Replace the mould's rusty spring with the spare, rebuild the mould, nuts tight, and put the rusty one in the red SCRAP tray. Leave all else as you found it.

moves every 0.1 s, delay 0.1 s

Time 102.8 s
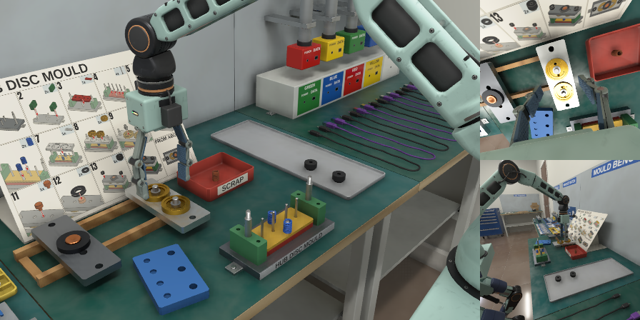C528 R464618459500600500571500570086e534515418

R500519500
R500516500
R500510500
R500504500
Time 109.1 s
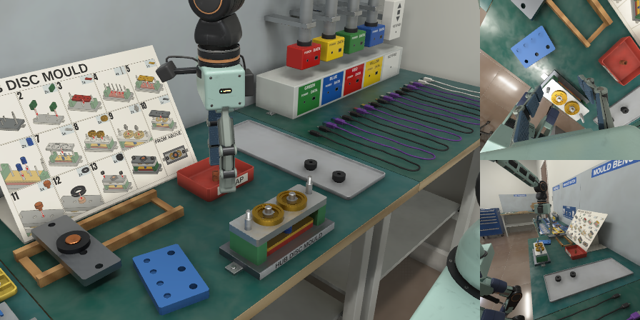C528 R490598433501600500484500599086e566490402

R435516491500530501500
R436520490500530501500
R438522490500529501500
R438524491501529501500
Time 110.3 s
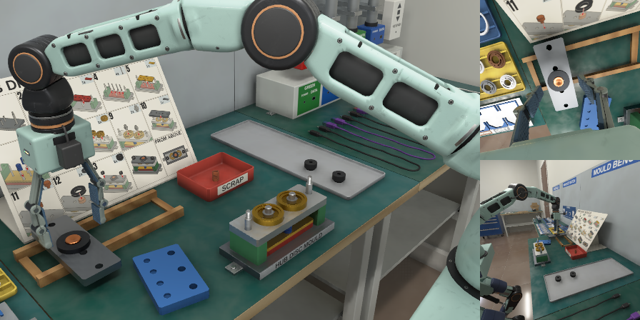C528 R429619424500600500571500571086e514534405

hold
hold
hold
R500509500
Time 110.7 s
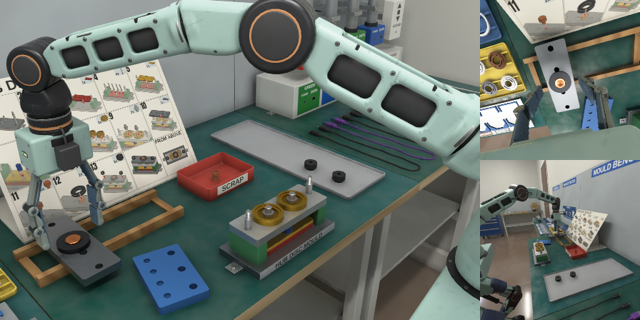C528 R429620424500600500571500570086e513535405

R499517500
R499518500
R500513500
R500507500
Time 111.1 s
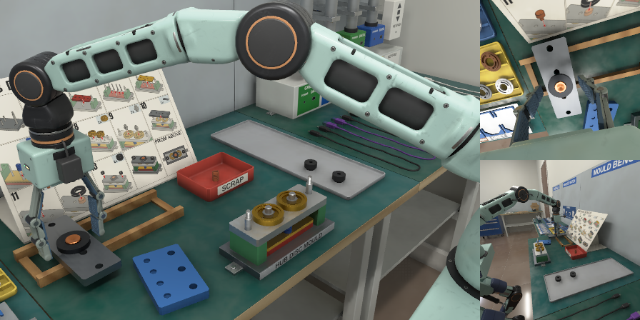C528 R428626424500600500571500571086e512537405

hold
hold
R500500500500500500474
hold
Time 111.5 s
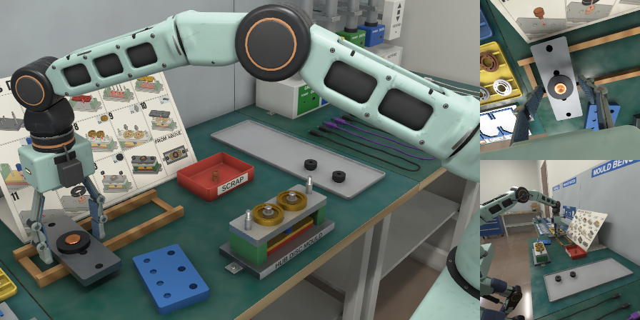C528 R428627424500600500571500571085e512537406

hold
hold
hold
hold
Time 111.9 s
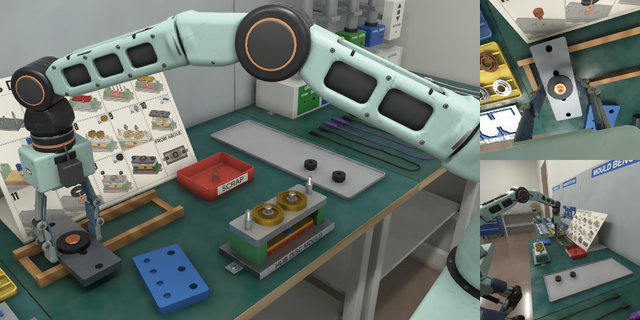C528 R429627424500600500571500571070e512537406

hold
hold
R500496499
R501491500500499500500
R508478501500492500500
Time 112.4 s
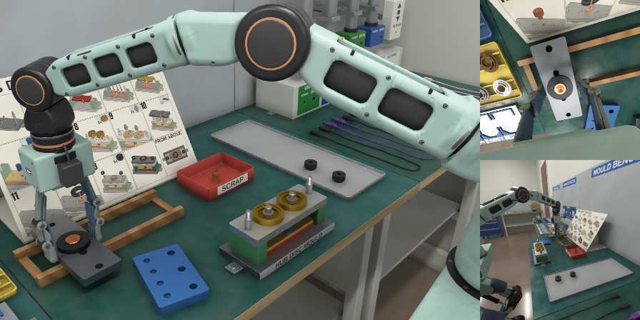C528 R429627424500600500571500571070e512537406

R517463503500483500500
R532457506500478501500
R546459507500474501500
R553467508500474500500
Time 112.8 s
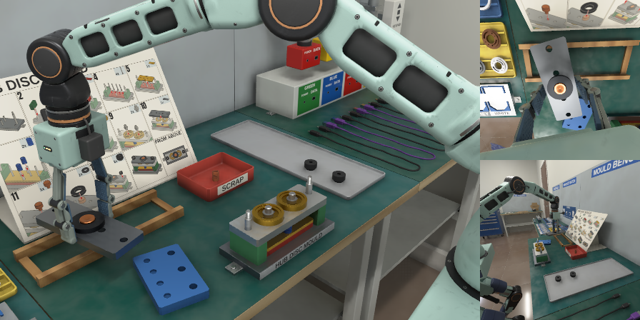C528 R439616425500600500549500587070e519525407

R554472508500474500500
R555480508500473499500
R556482508500473499500
R556484508500474499500
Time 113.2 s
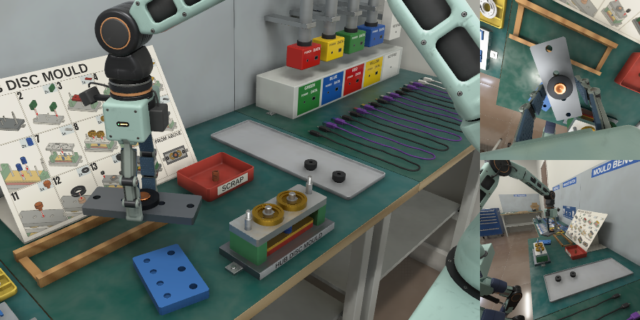C528 R462608429499600500509500600070e539506409

R557486508500473499500
R557488509500473500500
R556489509500474500500
R557490509500474499500
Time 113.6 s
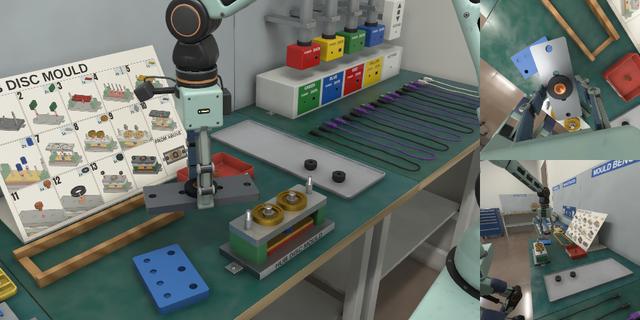C528 R490604433499600500464500593070e563492406

R556491508501473499500
R550493507500476499500
R543494506500480499500
R530495505500488499500
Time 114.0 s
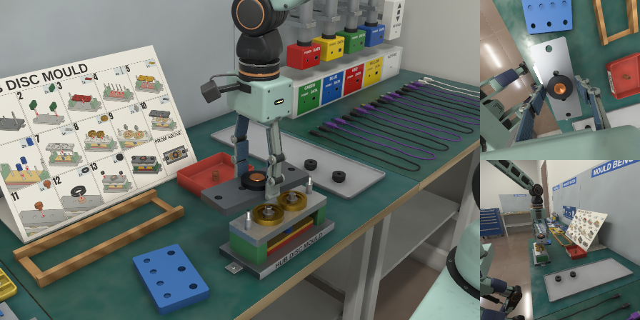C528 R512603436500600499433500574070e576487397

R520496503501495500500
R511496502
R506496501
R503496501
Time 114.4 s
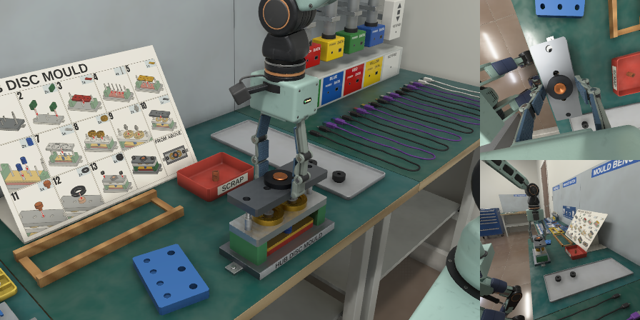C528 R518604437500600500430500571070e579486394

hold
hold
hold
R500499499
R500503499
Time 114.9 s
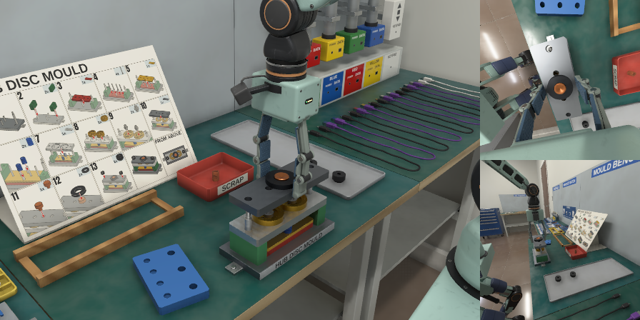C528 R519604437500600500430500571070e579486395

R500507500
R500508500
R500508499
R501506499
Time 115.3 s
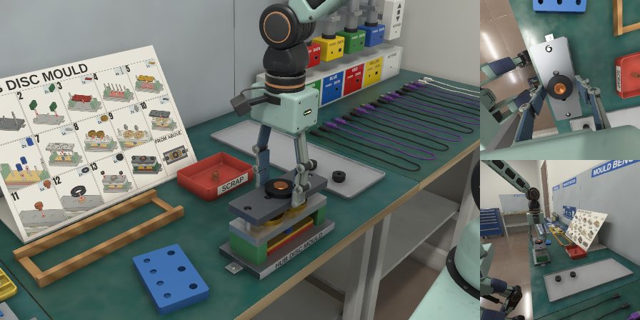C528 R518610437500600500430500571070e577487398

R500504499
R500501500
R500497500
R500496500500500500500
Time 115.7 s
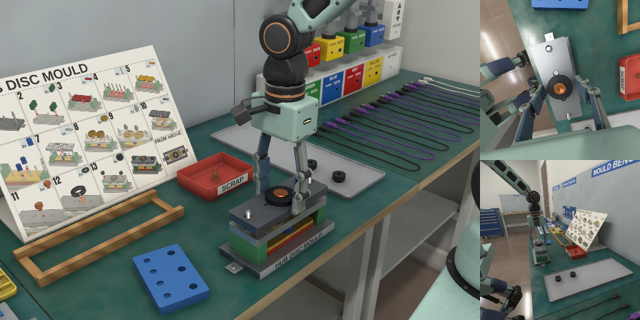C528 R519612437500600500430500571070e576487399

hold
hold
R500501499500500500512
hold
hold
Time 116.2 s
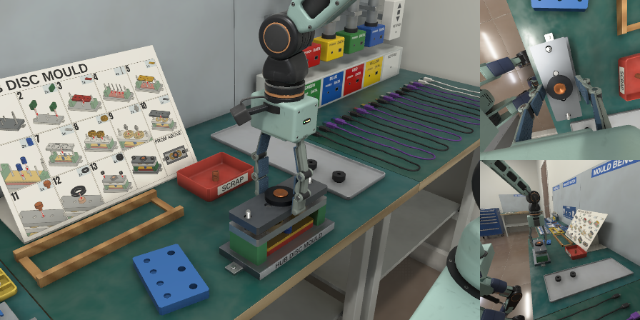C528 R518612437500600500430500571082e576487400

hold
hold
hold
R501494500
R501487500
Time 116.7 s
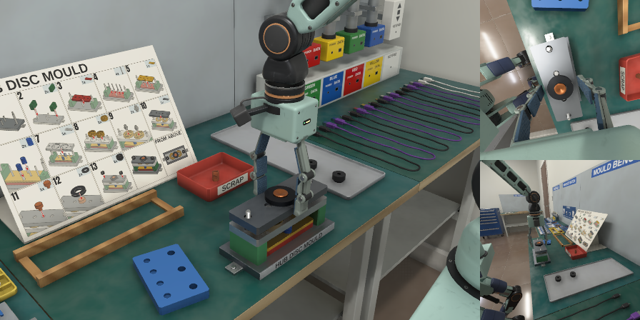C528 R518612437500600500430500571082e576487400

R500480500
R501476502500500500461
R508480512
R517487525
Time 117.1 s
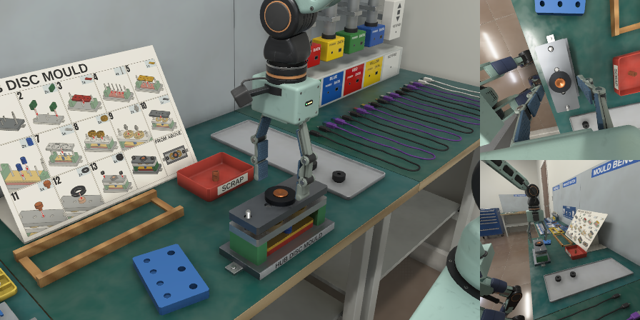C528 R519603437500600500430500571082e579486395

R527497539
R533504549
R536510553
R537513554
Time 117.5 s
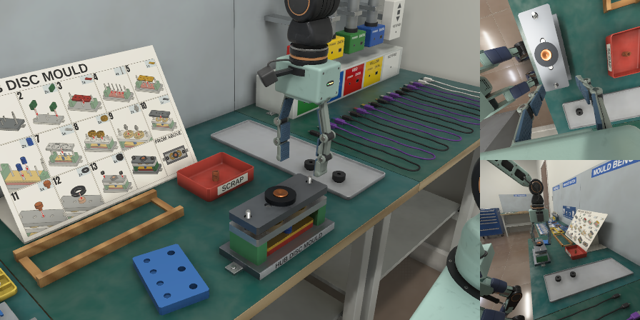C528 R533604458500600499430500571063e580487401

R537516553501499500500
R536520552
R534524549e505514539
R531527545
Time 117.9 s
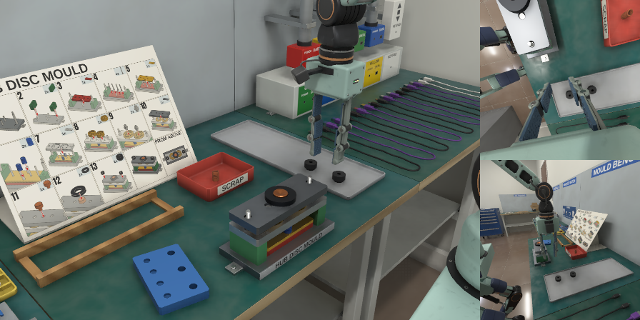C528 R549612480500600499429501570043e581492417

R523526533
R514524521
R506517510
R503511505
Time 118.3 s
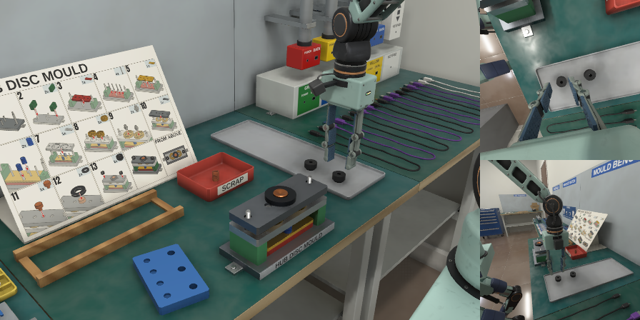C528 R556622491500600499429500570043e583497428

R501507501
R500505500
R499502500
hold
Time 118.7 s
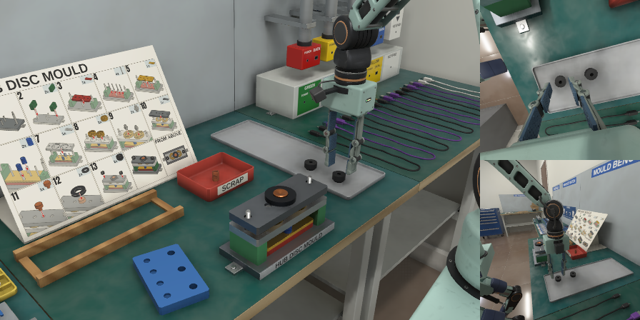C528 R556624491500600500429500570043e582498429

hold
R500507500
R499513500
R499514500
R500511500
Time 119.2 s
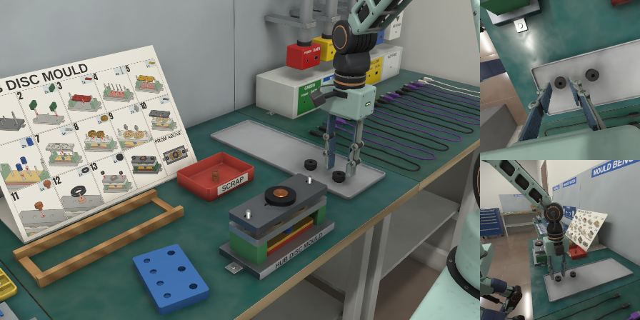C528 R556628491500600500429500570043e582500431

R500506500
hold
hold
R500500500500500500475
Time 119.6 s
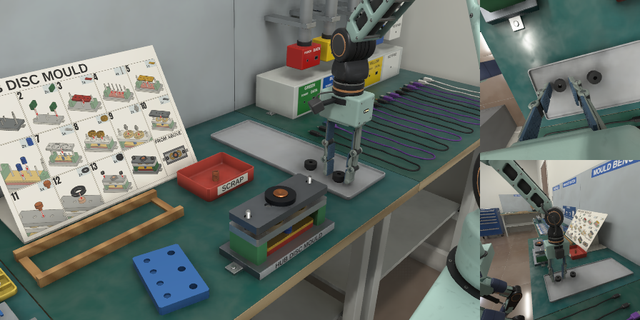C528 R556630491500600500429500570043e581500432

hold
hold
hold
hold
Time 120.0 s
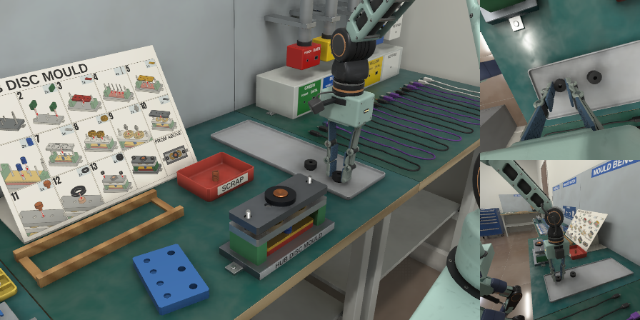C528 R556630491500600500429500570027e581500432

hold
hold
hold
R500492500
R499482499500498500500
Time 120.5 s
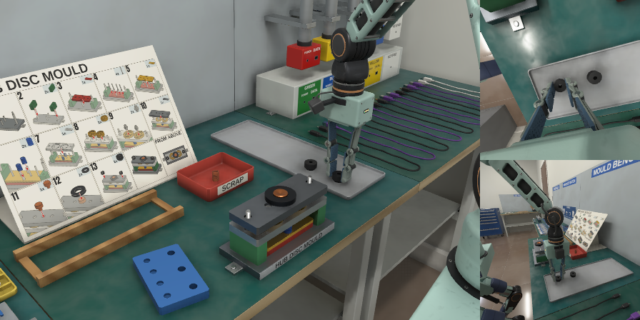C528 R556629491500600500429500570027e582500431

R495472491500488500500
R489467480500477500500
R482466467500469500500
R476467458500464500500
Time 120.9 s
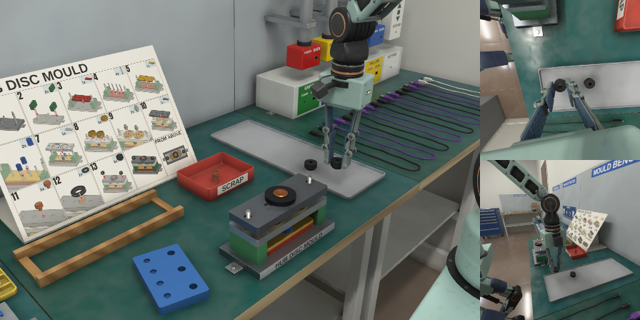C528 R553617485500600500414500552027e583495424

R473471453500462500500
R473475450499462500500
R474481453499465500500
R476485458499469500500
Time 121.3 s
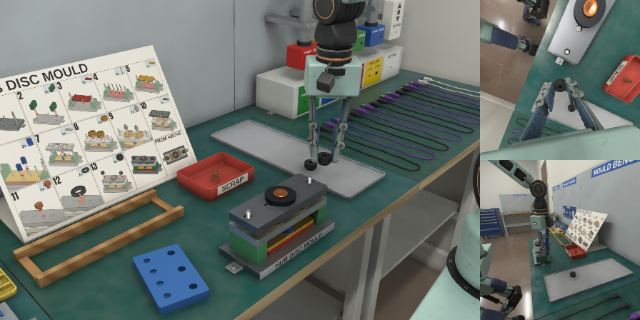C528 R540604462500600501400500492027e584487403

R481491468499478500500
R488496478498487500500
R493500487498493501500
R496502493
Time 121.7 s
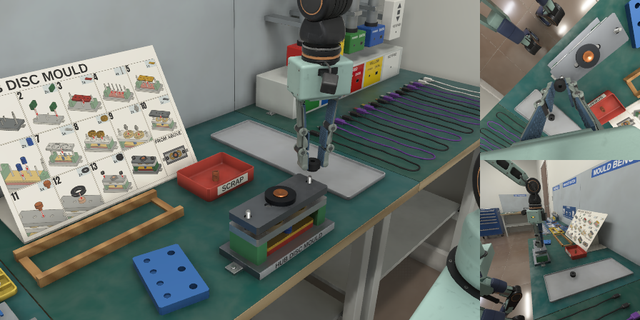C528 R534602452500600500405500469027e584486397

R498503497500500500500
hold
hold
hold
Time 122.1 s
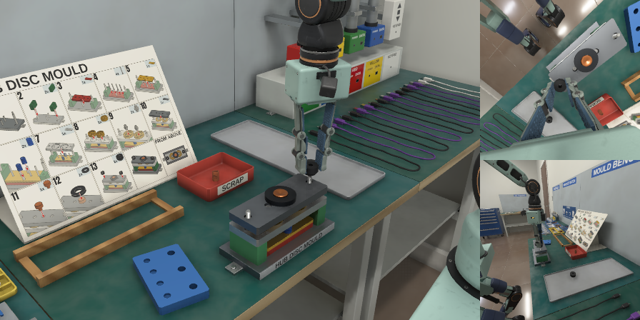C528 R534603451500600500405500468027e584486397

R500502501
R500504501
R500506500
R500507500
R500507500
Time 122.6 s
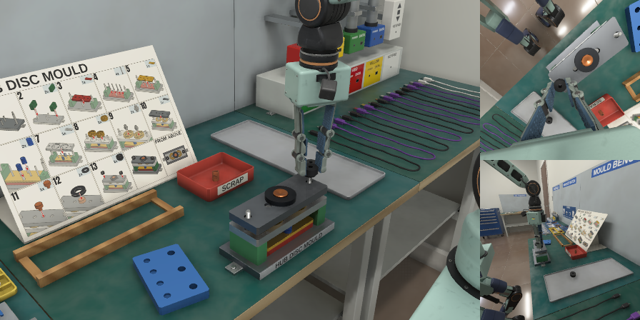C528 R534605451500600500405500468027e583486398

R500505500
hold
R500501500
hold
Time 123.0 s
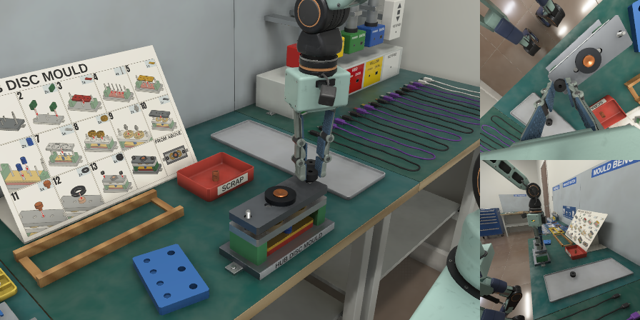C528 R534606451500600500405500468027e583486399

hold
R500501500500525501500
R500501500500549500500
R500501500500559500500
R500501500500560500500
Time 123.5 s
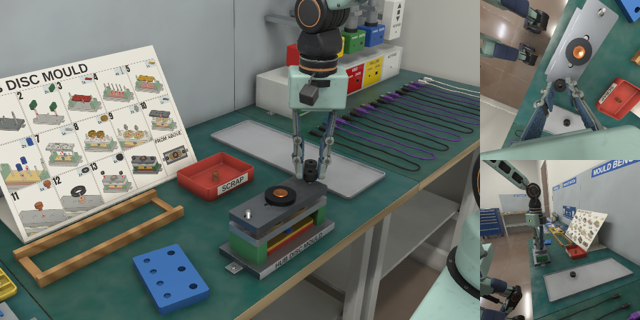C528 R533606451500600500403500525027e582486398

R500501501500561500500
R500501501500561500500
R500501501500560500500
R500501500500560500500
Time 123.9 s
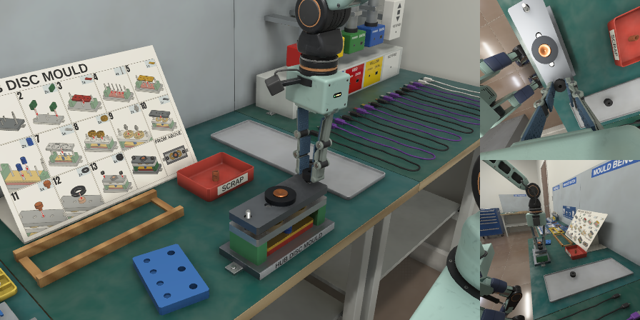C528 R533606451500600500449500586027e582486398

R500501500500560499500
R501501500499559499500
R501501500499559500500
R501501500499560500500
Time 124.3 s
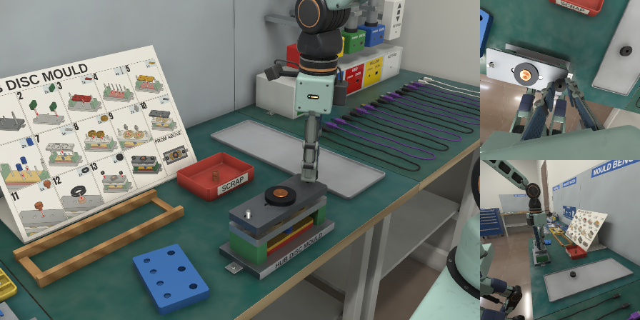C528 R533606451500600501535500594027e581486397

R501501500499560500500
R501501500499560500500
R501501500499560500500
R501501499499560500500
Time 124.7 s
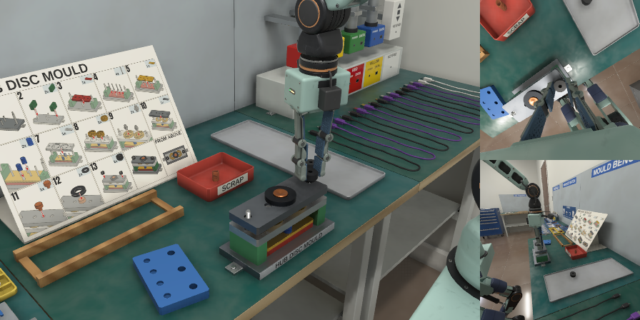C528 R533606452500600501595500531027e581486397

R501501499499559500500
R500501499499560500500
R500501499499560500500
R500501499499559500500
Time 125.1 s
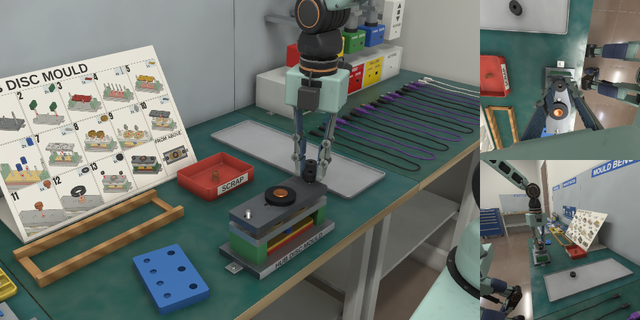C528 R534607451500600501584500445027e580486396

R500501499499560500500
R500501499499560501500
R500501499499560500500
R500501500500558500500
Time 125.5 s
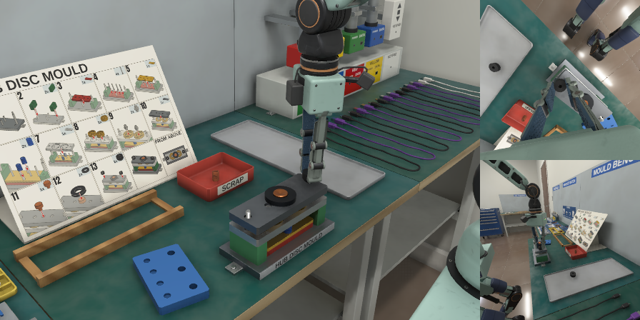C528 R534607451500600500499500400027e579486396

R499501500500546500500
R499501500499531500510
R500501500500516500508
R500501500500505500500
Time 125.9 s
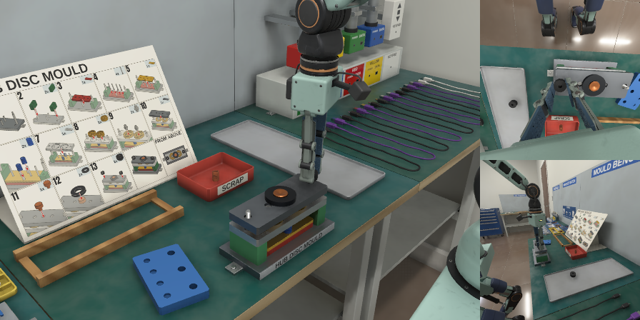C528 R534607451500600500451500413035e579486396

hold
hold
hold
R500499500500475500500
R500499500500450500500
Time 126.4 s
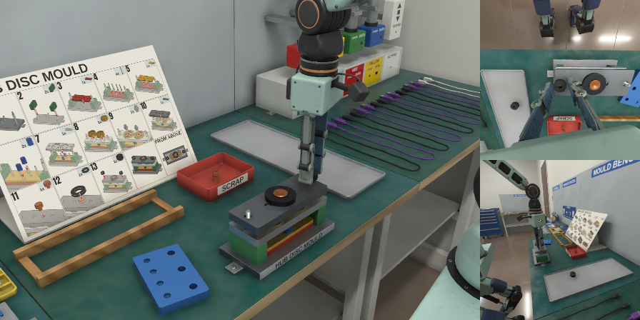C528 R534607451500600500450500413035e579486396

R500500500500441500500
R500500500500441500500
R499500500500441501500
R500500500500440501500
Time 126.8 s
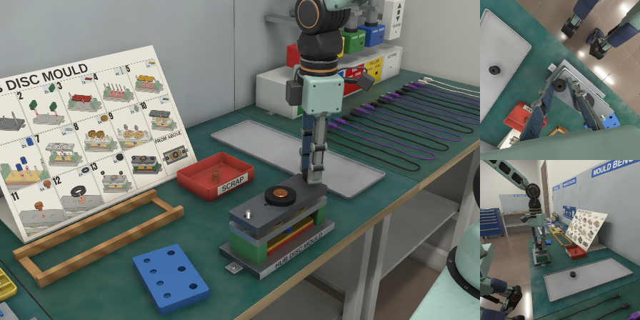C528 R534607451500600500539500408035e579486396

R500500500500440500500e504500504
R500500500500440500500
R500500501500441500500
R499500500500441500500
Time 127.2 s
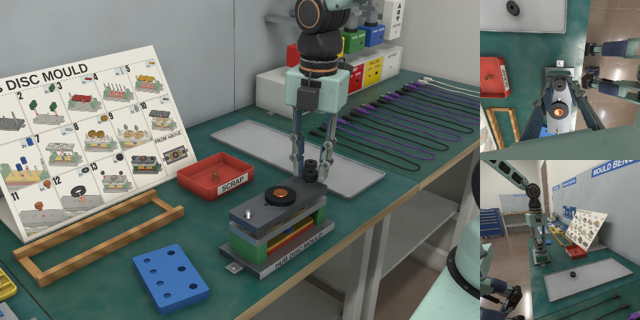C528 R534607451500600500596500473035e581486397

R500500500500440500500
R501500500500440501500
R500500500500440501500
R500500500500441500500
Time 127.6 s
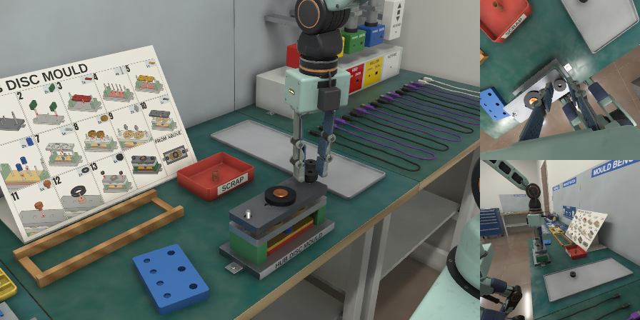C528 R534607451500600500588500548035e581486397

R500500500500441500500
R500500500500440500500
R500500500500440500500
R500500500500441500500
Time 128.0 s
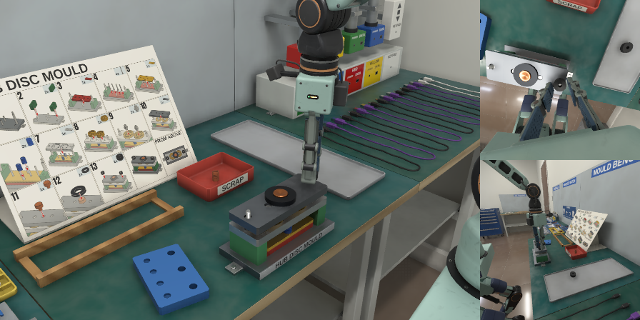C528 R534607451500600500517500598035e581486398

R500500500500440501500
R500500500500440501500
R500500500501441500500
R500500500501441500500
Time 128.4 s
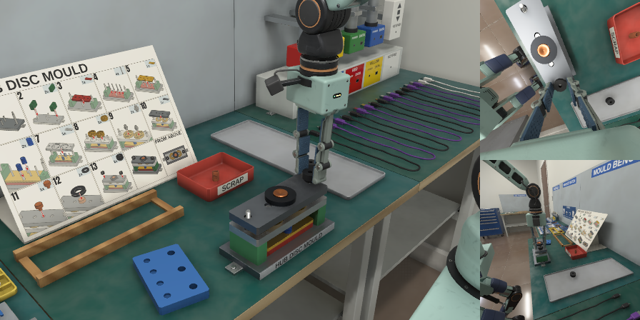C528 R534607451500600500434500575035e582486398

R500500500500440500500
R500500500500443500500
R500500500500454501500
R500500500500469501483
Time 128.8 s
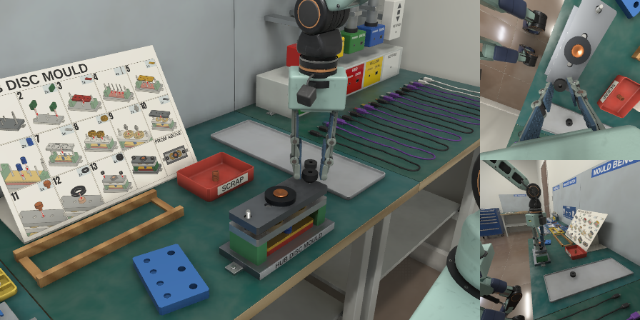C528 R534607451500600500400500497035e582486399

R500500500500484500500
hold
hold
hold
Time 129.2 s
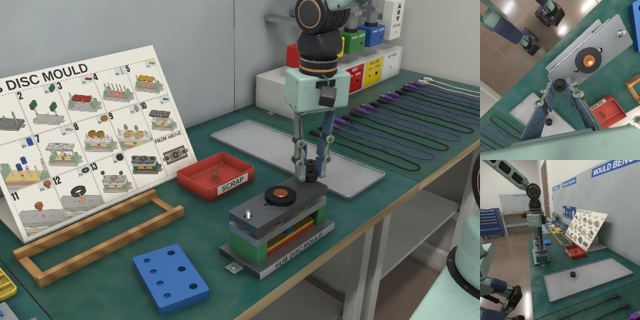C528 R534607451500600500405500468027e582486399

hold
hold
hold
R500500500500525500500
R500500500500550500500
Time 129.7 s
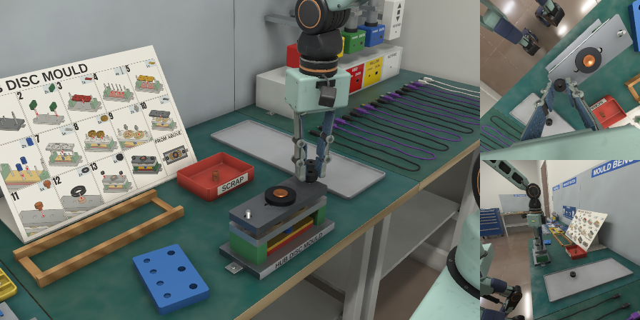C528 R534607451500600500404500473027e582486399

R500500500500558500500
R500500500500559499500
R500500500499559499500
R500500500499561500500
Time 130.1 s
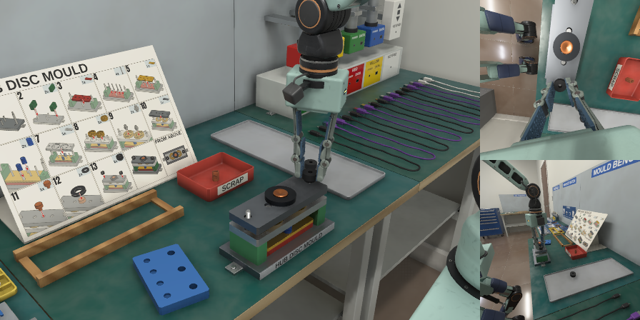C528 R533607451500600500411500546027e582486398

R500500500499561500500
R500500500499560499500
R500500500499559499500
R500500500499560500500
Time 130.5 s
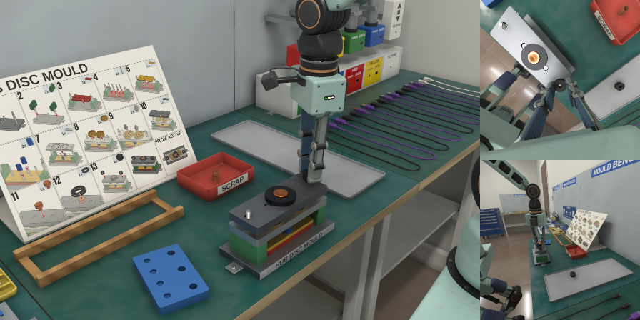C528 R533607451500600500481499598027e581486397

R501500500499561500500
R500500500499560500500
R500500500499560500500
R500500500499560500500
